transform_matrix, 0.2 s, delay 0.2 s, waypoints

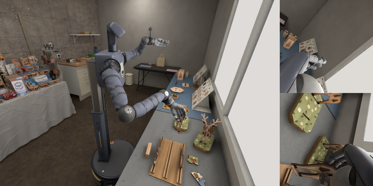R 566 -291 191, 31 -57 -76, 74 64 -18, 0, tips 18 43 122, 22 59 123, 5 56 122, -12 65 122, -28 67 109. L 514 291 669, 96 -25 -14, -25 -97 0, 96, tips 15 12 123, 21 -106 124, 4 -106 125, -13 -107 122, -28 -104 102. Base. Camera 300 -1036 744, -2 90 -43, 100 4 3
right matrix: -0.595 0.742 0.308 0.566 0.508 0.644 -0.571 -0.291 -0.622 -0.183 -0.761 0.191; gripper: 0.000; thumb: 0.018 0.043 0.122; index: 0.022 0.059 0.123; middle: 0.005 0.056 0.122; ring: -0.012 0.065 0.122; little: -0.028 0.067 0.109
left matrix: 0.136 -0.249 0.959 0.514 -0.031 -0.969 -0.247 0.291 0.990 0.003 -0.139 0.669; gripper: 0.096; thumb: 0.015 0.012 0.123; index: 0.021 -0.106 0.124; middle: 0.004 -0.106 0.125; ring: -0.013 -0.107 0.122; little: -0.028 -0.104 0.102
base: 0.000 0.000 0.000

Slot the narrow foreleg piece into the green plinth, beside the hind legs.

right matrix: -0.745 0.510 0.431 0.603 0.282 0.825 -0.489 -0.207 -0.605 -0.243 -0.758 0.196; gripper: 0.001; thumb: 0.019 0.060 0.113; index: 0.021 0.050 0.119; middle: 0.005 0.048 0.118; ring: -0.012 0.066 0.122; little: -0.028 0.068 0.109
left matrix: 0.136 -0.249 0.959 0.514 -0.031 -0.968 -0.247 0.291 0.990 0.003 -0.139 0.670
base: 0.000 0.000 0.001
